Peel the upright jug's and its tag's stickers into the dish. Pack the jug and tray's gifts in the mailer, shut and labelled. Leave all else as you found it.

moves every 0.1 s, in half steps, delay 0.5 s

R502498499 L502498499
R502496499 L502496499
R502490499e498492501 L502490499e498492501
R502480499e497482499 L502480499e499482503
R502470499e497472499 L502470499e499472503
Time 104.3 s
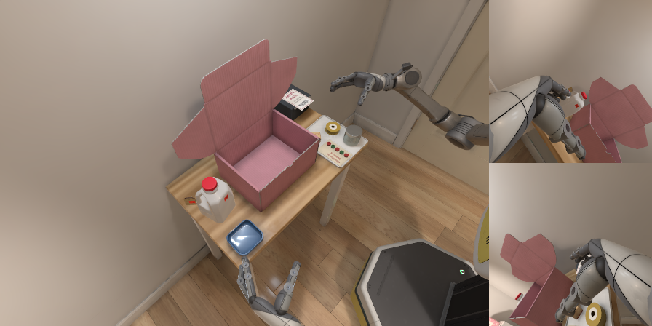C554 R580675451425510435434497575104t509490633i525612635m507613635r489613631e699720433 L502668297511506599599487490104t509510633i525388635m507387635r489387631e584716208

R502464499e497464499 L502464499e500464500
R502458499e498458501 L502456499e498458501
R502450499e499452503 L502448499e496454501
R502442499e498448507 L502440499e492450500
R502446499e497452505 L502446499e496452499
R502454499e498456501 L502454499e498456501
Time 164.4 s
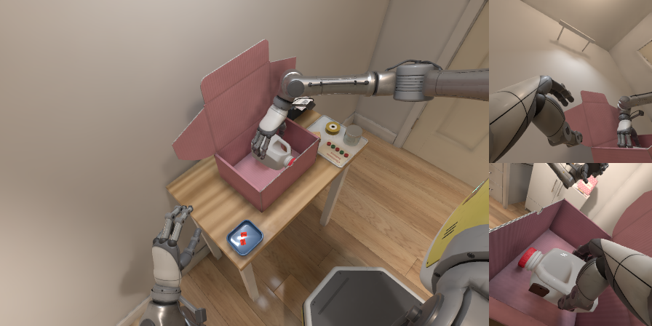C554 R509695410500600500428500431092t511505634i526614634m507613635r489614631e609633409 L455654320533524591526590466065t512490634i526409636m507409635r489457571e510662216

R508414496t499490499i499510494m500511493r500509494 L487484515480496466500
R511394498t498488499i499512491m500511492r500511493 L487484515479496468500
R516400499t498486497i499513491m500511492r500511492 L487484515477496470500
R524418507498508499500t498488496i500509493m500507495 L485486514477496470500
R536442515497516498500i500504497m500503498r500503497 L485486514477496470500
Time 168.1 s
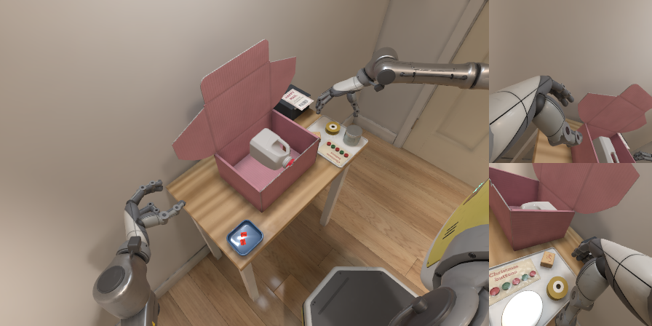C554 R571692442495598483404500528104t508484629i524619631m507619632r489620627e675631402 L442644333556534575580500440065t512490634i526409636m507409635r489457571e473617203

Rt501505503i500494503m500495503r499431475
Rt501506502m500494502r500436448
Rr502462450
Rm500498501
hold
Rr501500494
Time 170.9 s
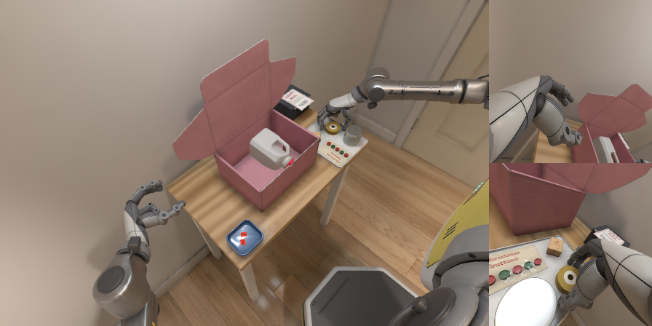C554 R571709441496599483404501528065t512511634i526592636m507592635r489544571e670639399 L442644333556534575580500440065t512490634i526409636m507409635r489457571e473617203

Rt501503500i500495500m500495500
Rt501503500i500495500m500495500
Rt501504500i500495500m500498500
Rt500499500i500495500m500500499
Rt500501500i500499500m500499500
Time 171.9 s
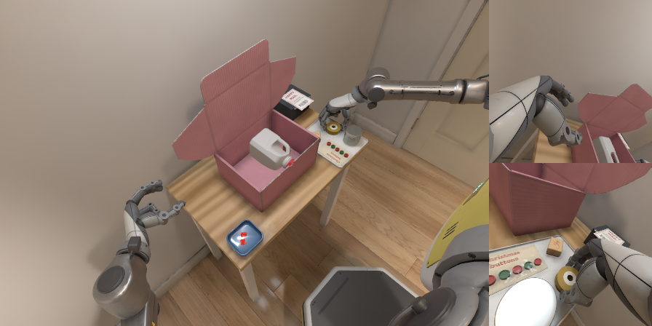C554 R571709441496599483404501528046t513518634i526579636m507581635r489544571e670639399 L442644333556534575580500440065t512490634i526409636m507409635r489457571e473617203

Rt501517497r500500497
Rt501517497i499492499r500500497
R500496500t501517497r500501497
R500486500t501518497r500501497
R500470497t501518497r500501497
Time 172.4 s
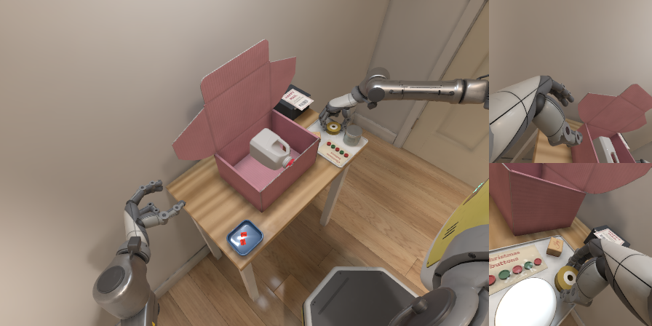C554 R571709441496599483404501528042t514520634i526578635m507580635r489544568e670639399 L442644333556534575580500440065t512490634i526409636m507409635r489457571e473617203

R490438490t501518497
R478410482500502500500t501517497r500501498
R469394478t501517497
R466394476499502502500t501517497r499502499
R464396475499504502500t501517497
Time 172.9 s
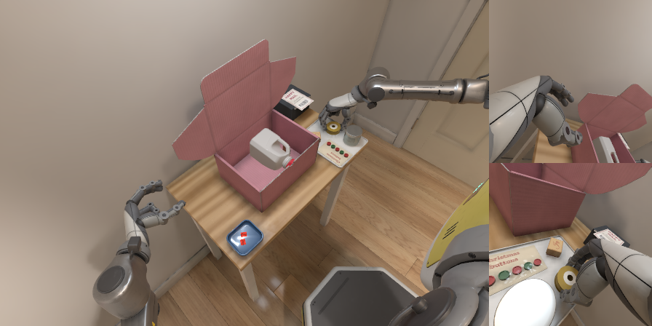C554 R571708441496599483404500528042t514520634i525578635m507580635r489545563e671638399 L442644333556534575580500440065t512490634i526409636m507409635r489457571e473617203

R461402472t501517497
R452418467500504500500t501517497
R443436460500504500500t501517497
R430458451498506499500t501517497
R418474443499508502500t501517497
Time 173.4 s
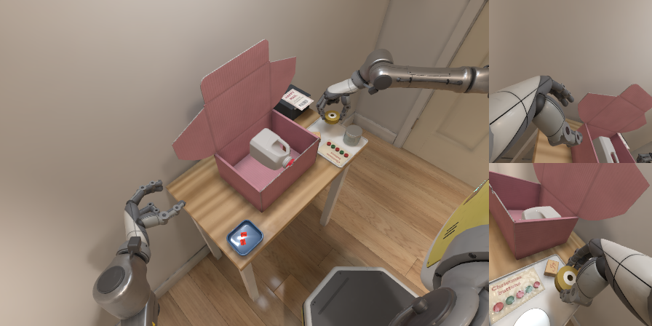C554 R564684436495599484405500530042t514520634i525578635m507580635r489546560e671632404 L442644333556534576580500440065t512490634i526409636m507409635r489457571e473617203

R411488438499510502500t501517497
R408496436500510500500t501517497
R408498436500508500500t501517497
R408498436502508501500t501517497
R408498436502508501500t501517497
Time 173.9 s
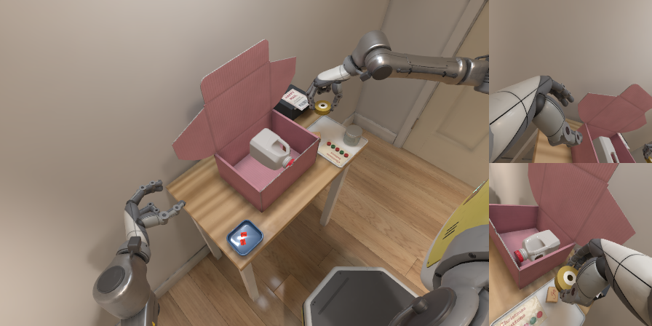C554 R549668426495599484406501535042t514520634i525578635m507580635r489547560e659634408 L442644333556534575580500440065t512490634i526409636m507409635r489457571e473617203

R408500436499510502500t501517497
R410502437499510502500t501517497
R415508440502510501500t501517497
R424522444502508501500t500517497
R434540451500506503500t500517497
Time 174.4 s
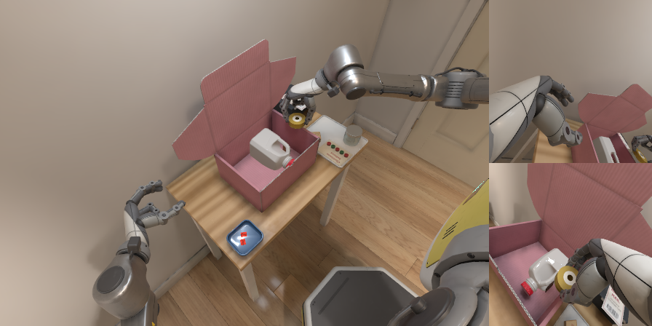C554 R524667410493599484409500542042t514520634i525578635m507580635r489547560e634643404 L442644333556534575580500440065t512490634i526409636m507409635r489457571e473617203

R444562461500504503500t500518497
R454580468t500518497
R463594472500502500500t500517497
R467602477t500517497
R470606479t500517497
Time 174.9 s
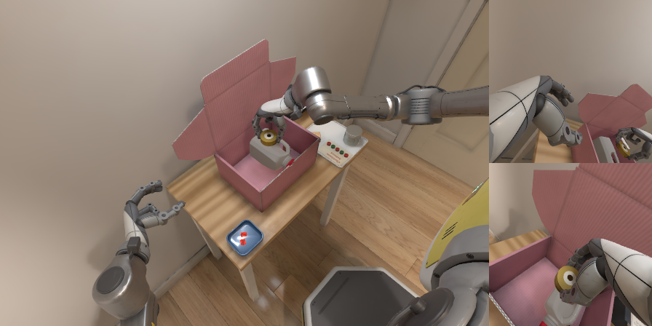C554 R502670395492598485413501550042t514520634i525578635m507580635r489547560e611649395 L442644332556534576580500440065t512490634i526409636m507409635r489457571e473617203

R473604479500502503500t500517497e478520455
R483578486t500517497e483512469
R496546495t500517497
R504526501t500517497
R506522502t500517497
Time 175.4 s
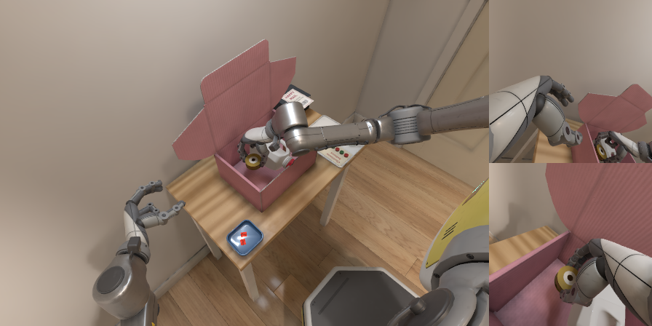C554 R490693387492598485414501551042t514520634i525578635m507580635r489547560e603655383 L442644332556534576580500440065t512490634i526409636m507409635r489457571e473617203

R503514502t500517497
Rt500517497
Rt500517497
Rt500517497
Rt500517497
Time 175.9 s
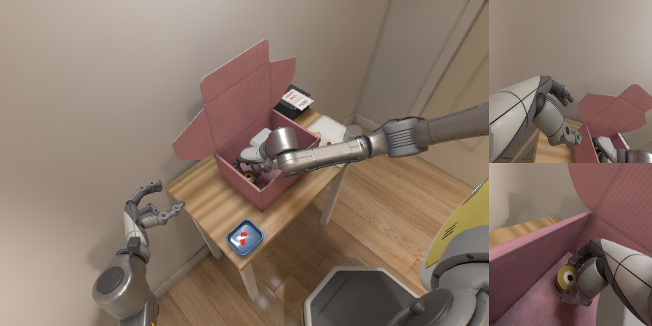C554 R486708384491598485414500552042t514520634i525578635m507580635r489547560e602658378 L442644333556534576580500440065t512490634i526409636m507409635r489457571e473617203

Rt500517497
R504500501t500517497
Rt500517497
R504498501t500517497
Rt500517497
Rt500517496
Rt500517496
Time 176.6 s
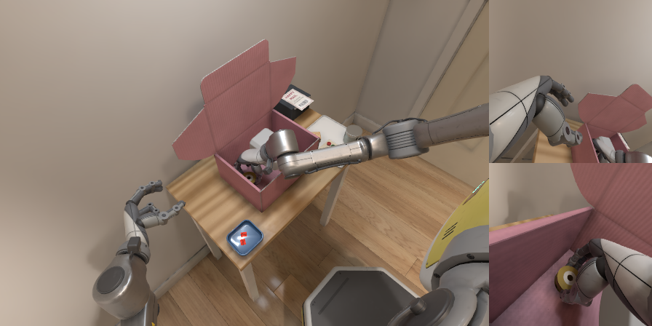C554 R486709385491598485414500552042t514520634i525578635m507580635r489547560e602658378 L442644333556534576580500440065t512490634i526409636m507409635r489457571e473617203

Rt500510498i500496499m500495499
Rt500501500i500499500m500499500
Rt500499500i500501500m500501500
hold
Rt500499500i500501500m500501500
Ri500501500m500501500
Rt499496500i500505500m500505500
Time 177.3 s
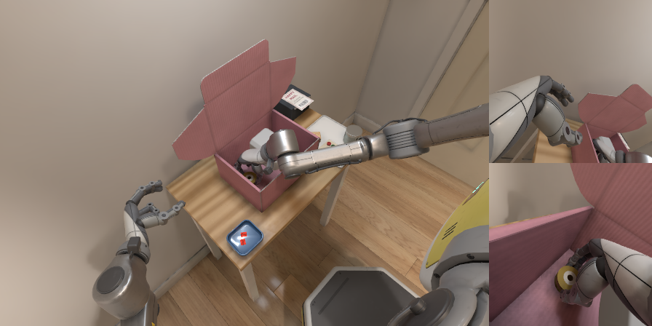C554 R487709385491598485415500552043t514520633i526578635m507580635r489547560e602658378 L442644332556534576580500440065t512490634i526409636m507409635r489457571e473617203

Rt499493500i500510500m500508500r500498505
Rt499492500i500511500m500509500r501497507
Rt499495500r501497507
Rt500498500r500499506
hold
Rr500500503
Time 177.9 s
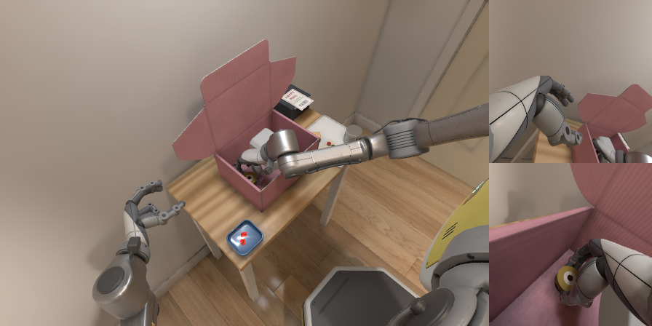C554 R486709385491598485415500552051t513516634i526582636m507584635r489547560e602658378 L442644332556534576580500440065t512490634i526409636m507409635r489457571e473617203

hold
hold
hold
R509478504
R523438509503496500500
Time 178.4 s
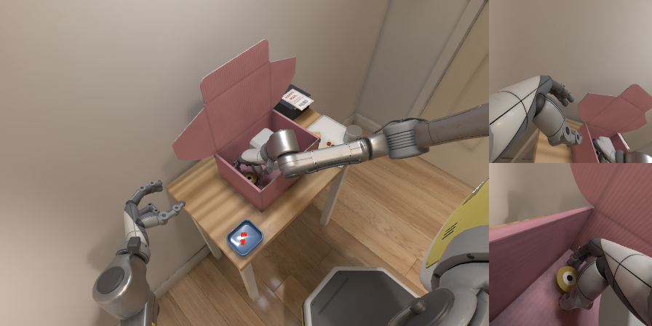C554 R486709385491598485414500552066t512510634i526592636m507591635r489544570e602658378 L442644332556534576580500440065t512490634i526409636m507409635r489457571e473617203

R534404514503494500500
R539390515501494498500
R541388514501494498500e519470553
R541390514501494498500e517466553
R545398517501494498500e521466551
R554410521501492498500
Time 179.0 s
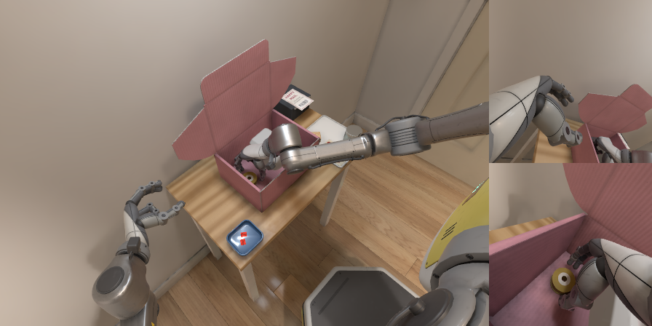C554 R490699387491599486414499550066t512510634i526592636m507591635r489544571e606656383 L442644332556534576580500440065t512490634i526409636m507409635r489457571e473617203

R566430524501490498500
R579450531504484498500
R592470535505480496500
R603486541505480496500
R609494542505480496500
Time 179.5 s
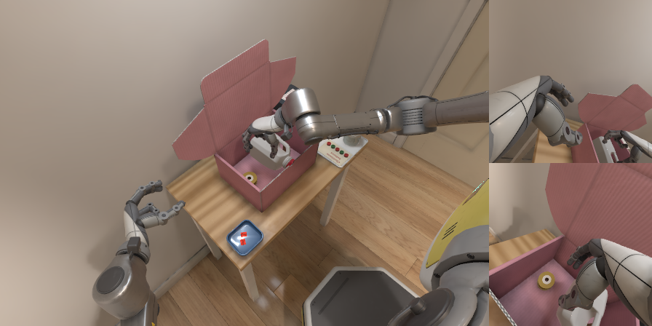C554 R501673391492599488411499546066t512510634i526592636m507591635r489544571e613649395 L442644332556534576580500440065t512490634i526409636m507409635r489457571e473617203

R611498544507478497500
R609500542507478497500
R609502542505480496500
R608504541505480496500
R605512542507480497500
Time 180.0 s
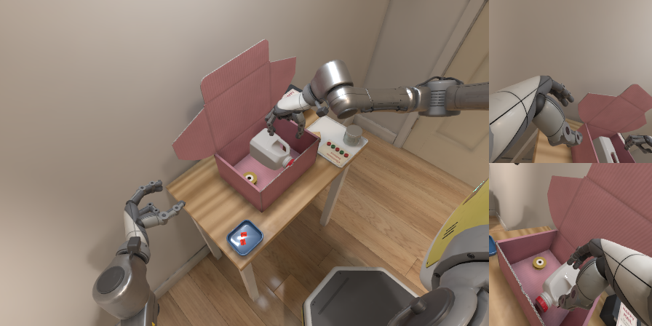C554 R524666400496600492405498531066t512510634i526592636m507591635r489544571e635643404 L442644333556534575580500440065t512490634i526409636m507409635r489457571e473617203

R603524541504484498500
R602536539501488498500
R597546539501492498500
R594554536503494500500
R592560535503494500500
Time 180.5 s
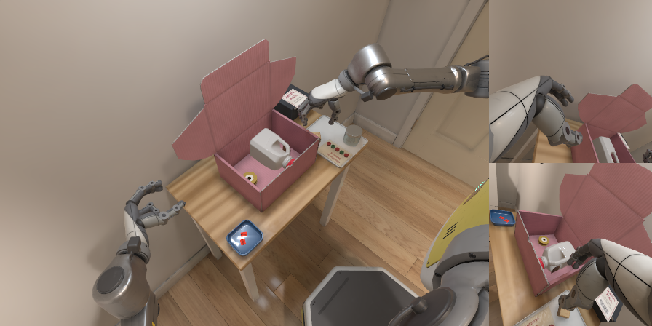C554 R551667411499600497401499513066t512510634i526592636m507591635r489544571e664631408 L442644333556534576580500440065t512490634i526409636m507409635r489457571e473617203

R592560535504494498500
R577548529501494498500
R543526515
hold
R500498497501500498500
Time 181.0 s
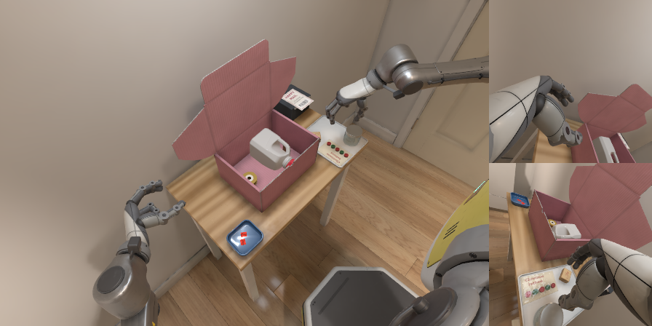C554 R576679421499600499400499505066t512510634i526592636m507591635r489544571e687619402 L442644333556534576580500440065t512490634i526409636m507409635r489457571e473617203

hold
R501498498
hold
hold
R500500497
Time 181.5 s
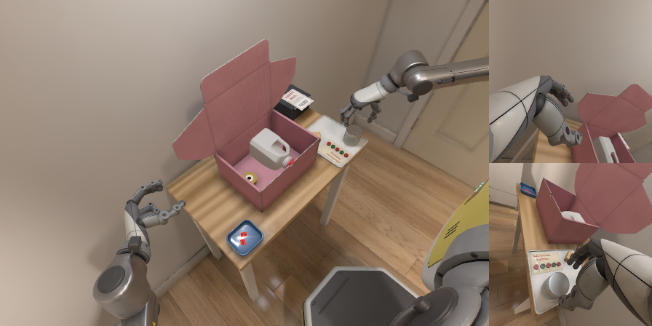C554 R586686425500600500400500502066t512510634i526592636m507591635r489544571e692615400 L442644333556534575580500440065t512490634i526409636m507409635r489457571e473617203

hold
hold
hold
R501524498t500498500i500503500m500503500
R501550498t499494500i500506500m500506500
R501560498t499495500
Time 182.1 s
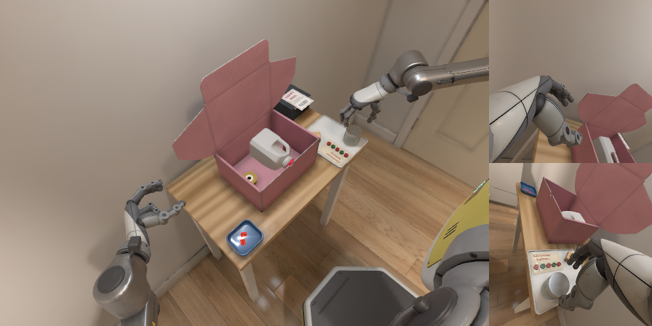C554 R586686425500600500400500502066t512510634i526592636m507591635r489544571e692615400 L442644333556534575580500440065t512490634i526409636m507409635r489457571e473617203

R503552500
R503540500
R502530497
R501524498
R501522498
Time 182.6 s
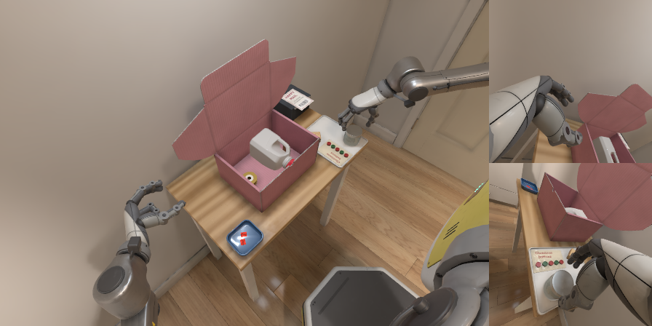C554 R586694425500600500400500502075t511505634i526597636m507596635r489544571e691620399 L442644333556534575580500440065t512490634i526409636m507409635r489457571e473617203

R501514498
hold
hold
hold
Rt501505500i500497500m500496500
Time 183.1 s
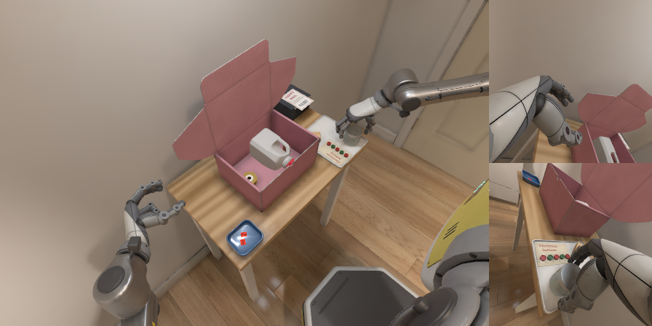C554 R586703425500600500400500502076t511505634i526597636m507597635r489544571e689625397 L442644333556534575580500440065t512490634i526409636m507409635r489457571e473617203

Rt501506500i500496500m500495500
Rt501506500i500496500m500495500
Rt501505500i500496500m500495500
Rt501505500i500495500m500495500
Rt501505500m500495500
Rt501504500i500495500m500495500
Rt501504500i500495500m500495500
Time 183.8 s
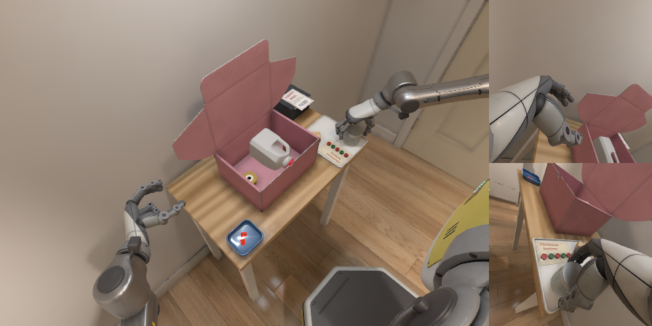C554 R586703425500600500400500502068t512509634i526594636m507593635r489544571e689625397 L442644333556534575580500440065t512490634i526409636m507409635r489457571e473617203

Rt500499500i500495500m500500499
Ri500495500m500501500
Rt500501500i500499500m500499500
Rt501511499i499497499m500494499r500500499
Rt502520498i499494499m500490498r500500497
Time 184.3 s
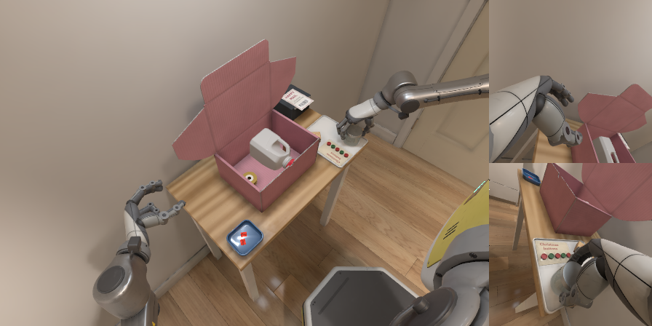C554 R586703425500600500400500502056t513515634i526587636m507587636r489544571e689625397 L442644333556534575580500440065t512490634i526409636m507409635r489457571e473617203

Rt502524497i499490499m500489498
Rt501522497r500500497
Rt501522496i499488498m500488497r500500497
Rt501522496r500500497
Rt501522496r500500497
Rt501522496m499488498r500501497
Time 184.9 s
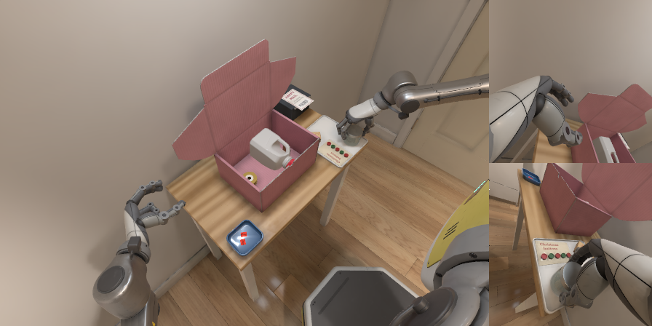C554 R586703425500600500400500502053t513516634i526585635m507586635r489544569e689625397 L442644333556534575580500440065t512490634i526409636m507409635r489457571e473617203

R501492498t501522496r500501497
R501478498t501522496r500501497
R489456492t501522496i499489499
R466434479499498502500t501522496r500501498
R449418469499496502500t501522496
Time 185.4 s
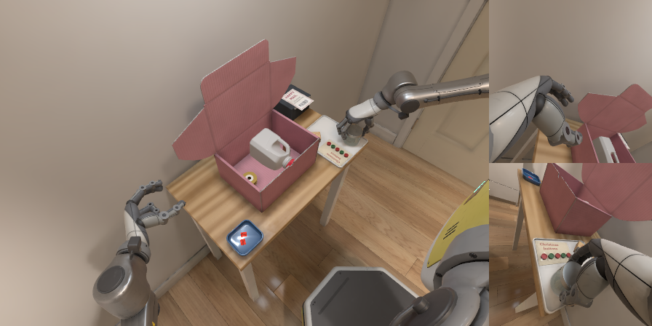C554 R586703425500600500400500502053t513516634i526584635m507586635r489544565e689625397 L442644333556534575580500440065t512490634i526409636m507409635r489457571e473617203

R442412467500494500500t501522496r500502499
R442410464500494500500t501522496
R442412464500494500500t501522496
R439418462499494502500t501522496
R435428460499494502500t501522496
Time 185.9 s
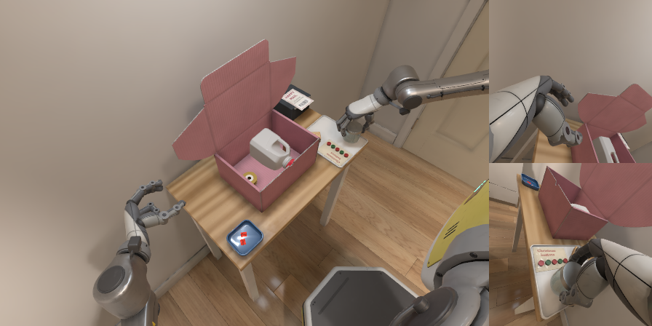C554 R581693422500600500400500502053t513516634i526584635m506586635r489545561e688623400 L442644333556534575580500440065t512490634i526409636m507409635r489457571e473617203

R428442457500494500500t501522496
R423456453500492500500t501522496
R415472450499492502500t501522496
R411486445499492502500t501522496
R408494443499490502500t501522496
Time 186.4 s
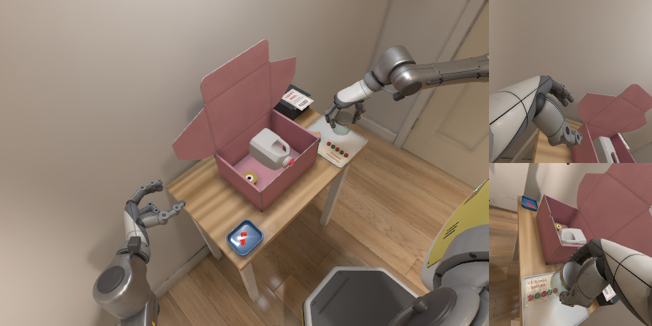C554 R566672413500600500400500496053t513516634i526584636m506586635r489547560e677621408 L442644333556534575580500440065t512490634i526409636m507409635r489457571e473617203

R408496443499490502500t501522496
R407498445499492502500t501522496
R407498445502492501500t501522496
R408498443502492501500t501522496m500488497
R410500444500490503500t501522496
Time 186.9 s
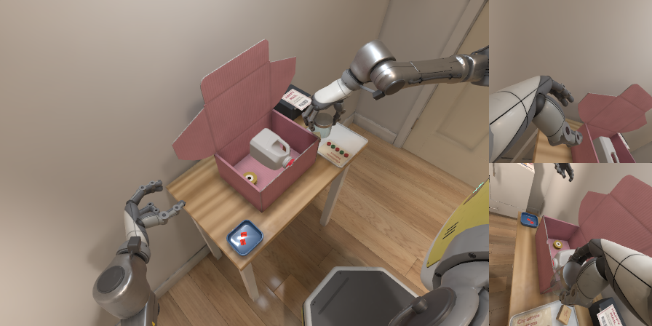C554 R544664401500600500401500490053t513516634i526584636m506586635r489547560e652629412 L442644333556534575580500440065t512490634i526409636m507409635r489457571e473617203

R416508449499492502500t501522496
R428522457499492502500t501522496
R445542467500494503500t501522496
R464562478t501522496
R482582487t501522496
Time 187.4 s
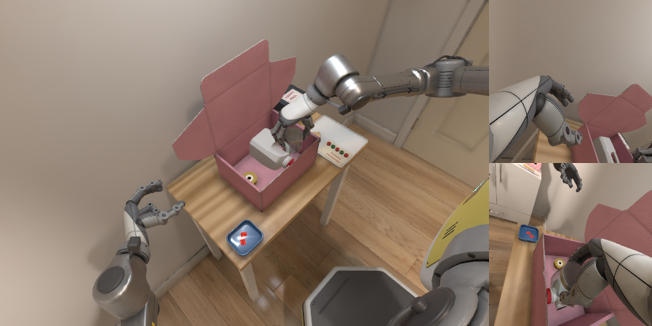C554 R519664387500600500402500482053t513516634i526584636m507586635r489547560e624635411 L442644333556534576580500440065t512490634i526409636m507409635r489457571e473617203

R496598495t501522496i498489498
R503606500t501522496
R506610502t500522496
R506590502t500523496
R506558502t500523496
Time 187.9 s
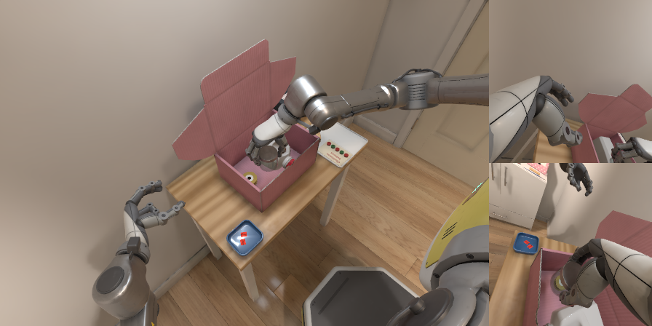C554 R503674377500600500403500477053t513516634i526584636m507586635r489547560e612641403 L442644332556534576580500440065t512490634i526409636m507409635r489457571e473617203

R506532502t500523496
R504522501500500500500t500523496
R503516500t500523496
Rt500523496
Rt500523496
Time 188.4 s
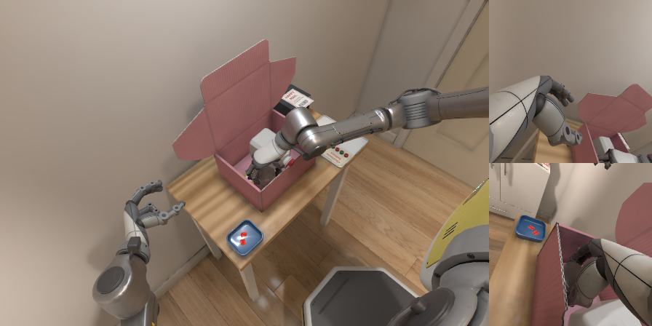C554 R503699377499600500403499477053t513516634i525584635m507585635r489547560e614649396 L442644332556534576580500440065t512490634i526409636m507409635r489457571e473617203

Rt500523496m500489498
Rt500523496
Rt500512499i500495500m500494499
Rt500499500i500499500m500499500
R503500500i500501500m500501500
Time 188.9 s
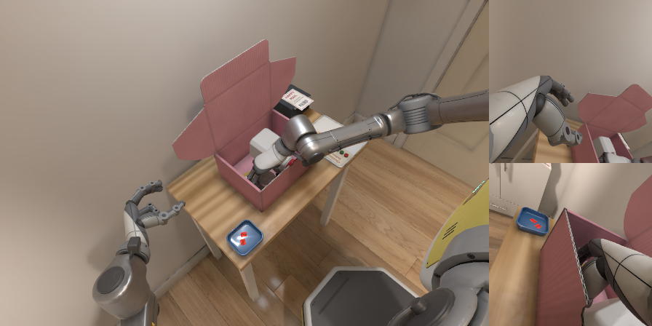C554 R503704377500600500403500477053t513516634i525584635m507585635r489547560e614650395 L442644332556534576580500440065t512490634i526409636m507409635r489457571e473617203

hold
Rt500501500i500501500m500501500
Rt500499500i500501500m500501500
Rt499496500i500506500m500505500
Rt499493500i500508500m500508500r500498505
Rt499494500m500506500
Rt500497500i500503500m500502500r500499506
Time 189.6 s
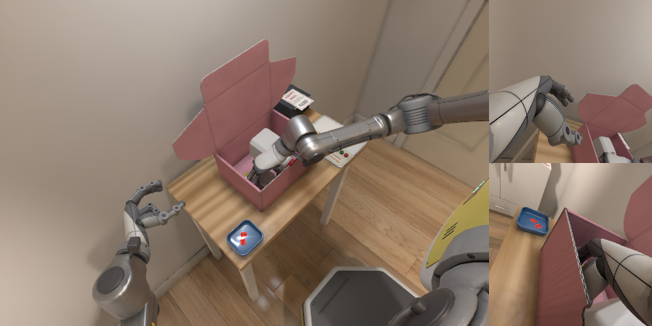C554 R503704377500600500403500477057t512513634i526586635m507587636r489547560e614650395 L442644332556534576580500440065t512490634i526409636m507409635r489457571e473617203

Rr500499506
Rt500501500r500499505
Rr500498504
Rr500499502
hold
hold
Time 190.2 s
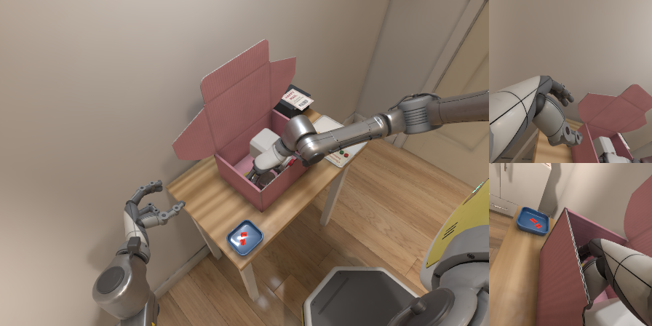C554 R503704377500600500403499477070t511507634i526594635m507594636r489545567e614650395 L442644333556534576580500440065t512490634i526409636m507409635r489457571e473617203

R505476506
R512438518502502501500
R515408528504504501500
R515396530504504501500
R518400530504502501500
R522408535504502501500
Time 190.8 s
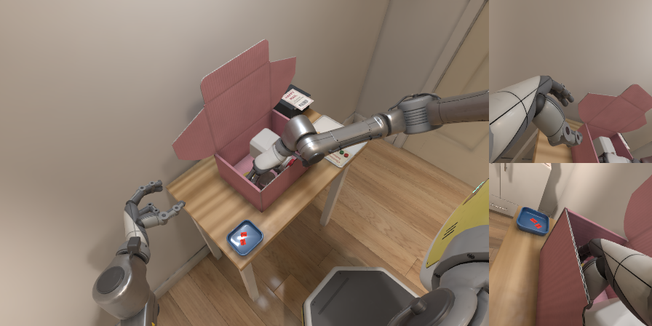C554 R503702377499600500403499477069t512508634i526594635m507594636r489543571e615650395 L442644332556534576580500440065t512490634i526409636m507409635r489457571e473617203

R531422539506504499500
R542436544508506499500
R555456551510508500500
R566474559512508501500
R576488563514510500500
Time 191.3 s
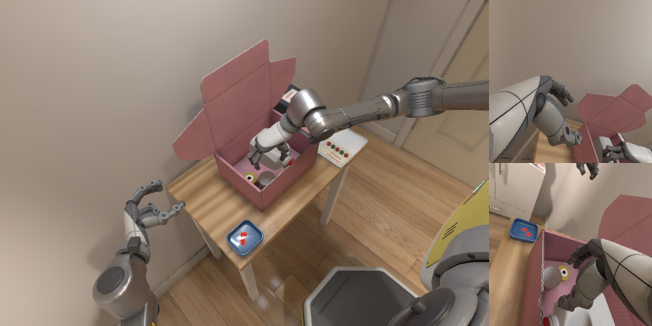C554 R507679385498600504402499479069t512508634i526594635m507594636r489543571e618641405 L442644332556534576580500440065t512490634i526409636m507409635r489457571e473617203

R581494566516510501500
R582500567516510501500
R582500567514510500500
R581500566514510500500
R582500567514510500500
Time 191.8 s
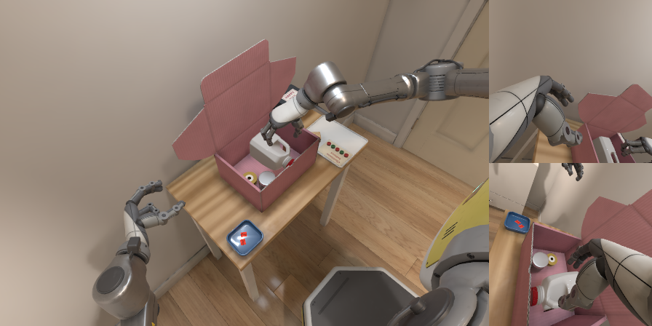C554 R521668399498599514401500486069t512508634i526594635m507594636r489543571e632634411 L442644333556534576580500440065t512490634i526409636m507409635r489457571e473617203

R577506564516510501500
R570516556516510501500
R553538542512508501500
R534562528
R519584515
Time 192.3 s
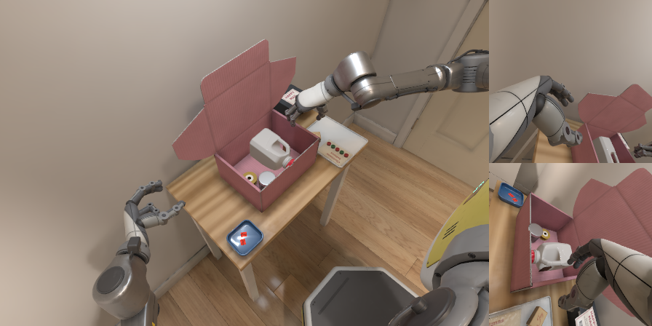C554 R541668417499596527400500495069t512508634i526594635m507594636r489543571e654630412 L442644333556534576580500440065t512490634i526409636m507409635r489457571e473617203

R508598506
R503580500
R502540497
R502508497
hold
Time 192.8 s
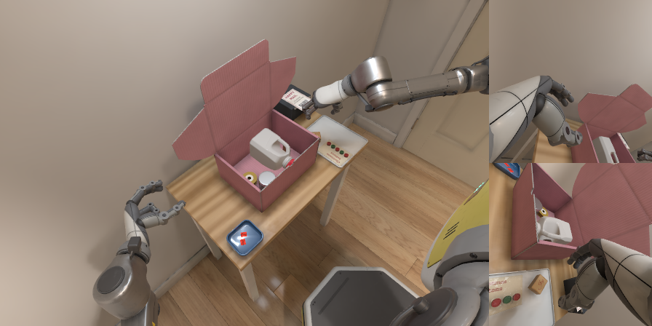C554 R553680428500594534400500500069t512508634i526594635m507594636r489543571e666632406 L442644333556534576580500440065t512490634i526409636m507409635r489457571e473617203

hold
hold
hold
hold
hold
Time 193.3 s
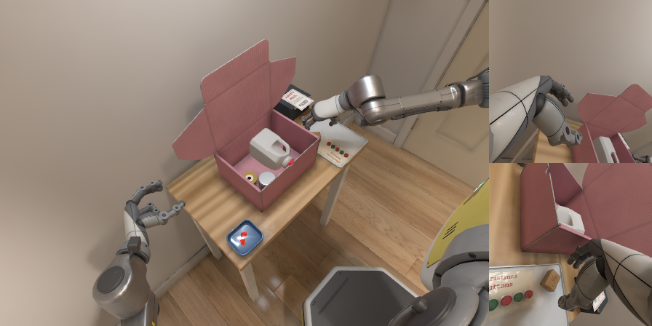C554 R553691427500594534400500500069t512508634i526594635m507594636r489543571e665637402 L442644333556534575580500440065t512490634i526409636m507409635r489457571e473617203

R497522500t500503500i500497500m500497500
R492548501t500503500i500498500m500498500
R492560501t500510500i499495500m500495499r500500498
R493552503t500501500i500498500m500498500r500500501
R499538502t500505500i500497500m500496500r500501500
R502528501t500497500i500501500m500501500r500500501
R502524504
R502524504i500501500
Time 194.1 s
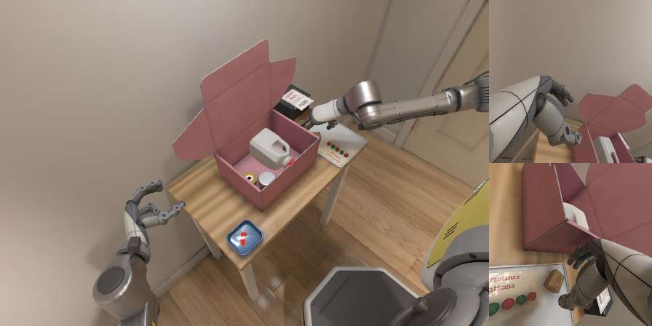C554 R552699428500594534400500500063t512512634i526591635m507591635r489543571e663641400 L442644333556534576580500440065t512490634i526409636m507409635r489457571e473617203

R502514501
hold
hold
Rt500502500i500498500m500498500
Rt501505500i500495500m500495500
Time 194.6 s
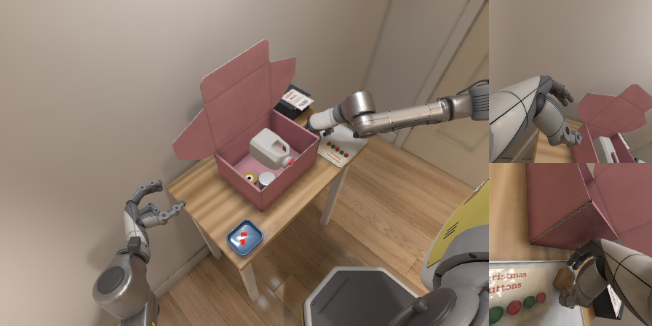C554 R551707429500594534400500500062t512512634i525590635m507590635r489543571e661645397 L442644333556534576580500440065t512490634i526409636m507409635r489457571e473617203

hold
Rt501504500i500495500m500495500
Rt501504500i500495500m500495500
Rt501504500i500495500m500495500
Rt501504500i500495500m500495500
Rt501504500i500495500m500495500
Rt501504500i500495500m500495500
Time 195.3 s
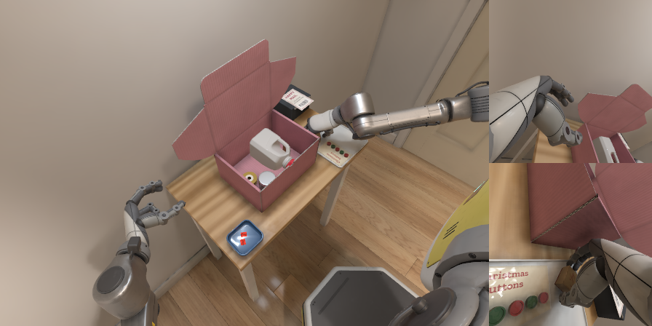C554 R551708429500594534400500500053t513516634i526586636m507586635r489543571e661645397 L442644333556534576580500440065t512490634i526409636m507409635r489457571e473617203

Rt500501500i500499500m501500500
Rt500508499i500497499m500498499r500500499
Rt501514497i499494498m500495498r500500497
Rt501518496i499492498m499492498
Rt501517497r500500497
